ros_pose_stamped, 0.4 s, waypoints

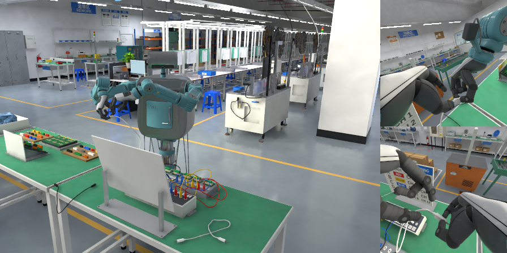R 596 -70 391, -10 58 -81, 91 -27 -31, 0, tips 18 36 106, 18 57 108, 6 45 62. L 606 -32 449, -6 -54 -84, -80 52 -28, 15, tips 15 -26 125, 15 -68 125, 7 -43 74. Base. Camera 1989 888 832, -90 -32 -28, -33 94 1
right_pose: {position: {x: 0.5957, y: -0.0698, z: 0.3910}, orientation: {x: -0.785, y: -0.535, z: -0.128, w: 0.283}}
right_gripper: {position: 0.0001}
right_thumb: {thumb_x: 0.0180, thumb_y: 0.0360, thumb_z: 0.1058}
right_index: {index_x: 0.0184, index_y: 0.0575, index_z: 0.1075}
right_middle: {middle_x: 0.0065, middle_y: 0.0447, middle_z: 0.0624}
left_pose: {position: {x: 0.6060, y: -0.0323, z: 0.4490}, orientation: {x: 0.425, y: -0.859, z: 0.240, w: 0.155}}
left_gripper: {position: 0.0149}
left_thumb: {thumb_x: 0.0151, thumb_y: -0.0256, thumb_z: 0.1247}
left_index: {index_x: 0.0154, index_y: -0.0680, index_z: 0.1253}
left_middle: {middle_x: 0.0067, middle_y: -0.0431, middle_z: 0.0737}
base: {forward: 0.0000, left: 0.0000, turn_left: 0.000}

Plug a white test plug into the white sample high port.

right_pose: {position: {x: 0.5958, y: -0.0701, z: 0.3909}, orientation: {x: -0.785, y: -0.535, z: -0.128, w: 0.284}}
right_gripper: {position: 0.0000}
right_thumb: {thumb_x: 0.0188, thumb_y: 0.0520, thumb_z: 0.0958}
right_index: {index_x: 0.0224, index_y: 0.0410, index_z: 0.0960}
right_middle: {middle_x: 0.0065, middle_y: 0.0447, middle_z: 0.0623}
left_pose: {position: {x: 0.6030, y: -0.0576, z: 0.4101}, orientation: {x: 0.482, y: -0.828, z: 0.204, w: 0.201}}
left_gripper: {position: 0.0144}
left_thumb: {thumb_x: 0.0146, thumb_y: -0.0261, thumb_z: 0.1243}
left_index: {index_x: 0.0150, index_y: -0.0683, index_z: 0.1254}
left_middle: {middle_x: 0.0067, middle_y: -0.0431, middle_z: 0.0738}
base: {forward: 0.0001, left: 0.0001, turn_left: 0.000}
